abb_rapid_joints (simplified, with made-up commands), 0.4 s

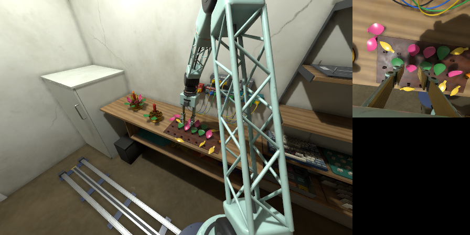R joints 13 34 109 2 40 34, 721 -152 91, -4 3 -100, -75 -66 1, 52. Torso joints 18. Base. Head -20 37. Camera 62 180 682, 75 -27 -60, -34 -94 0
MoveAbsJ [13.0,34.3,108.6,2.0,39.7,34.3], v10, fine, tool0;
g_MoveTo 52.1;
Set_torso [17.9];
Set_base [0.0,0.0,0.0];
Set_head [-19.7,36.7];

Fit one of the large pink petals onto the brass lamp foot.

MoveAbsJ [13.0,34.8,108.3,2.0,40.0,34.3], v10, fine, tool0;
Set_base [-0.1,0.0,0.0];
